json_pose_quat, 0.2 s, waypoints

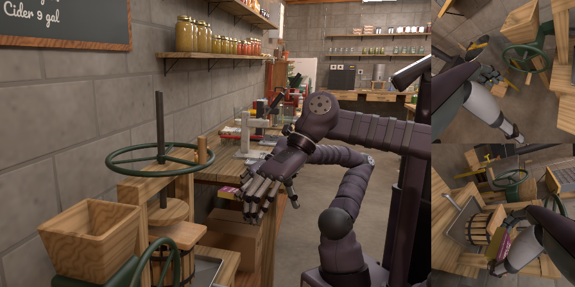R 300 -431 285, 47 -47 -75, 78 61 11, 70, tips 16 1 139, 23 86 140, 7 86 141, -9 35 58, -23 35 52. L 488 0 443, 0 0 -100, -100 0 0, 114, tips 15 24 137, 21 -109 141, 4 -109 141, -13 -110 136, -28 -111 118. Camera 926 563 776, -44 -86 -24, -89 46 0
{"right": {"position": [0.300, -0.431, 0.285], "rotation": [0.340, 0.427, 0.832, -0.106], "gripper": 0.070, "thumb": [0.016, 0.001, 0.139], "index": [0.023, 0.086, 0.140], "middle": [0.007, 0.086, 0.141], "ring": [-0.009, 0.035, 0.058], "little": [-0.023, 0.035, 0.052]}, "left": {"position": [0.488, 0.000, 0.443], "rotation": [0.000, -0.707, 0.707, 0.001], "gripper": 0.114, "thumb": [0.015, 0.024, 0.137], "index": [0.021, -0.109, 0.141], "middle": [0.004, -0.109, 0.141], "ring": [-0.013, -0.110, 0.136], "little": [-0.028, -0.111, 0.118]}}

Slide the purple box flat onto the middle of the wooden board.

{"right": {"position": [0.338, -0.393, 0.263], "rotation": [0.358, 0.334, 0.870, -0.066], "gripper": 0.055, "thumb": [0.015, 0.010, 0.140], "index": [0.023, 0.082, 0.140], "middle": [0.007, 0.078, 0.139]}, "left": {"rotation": [0.000, -0.707, 0.707, 0.000]}}
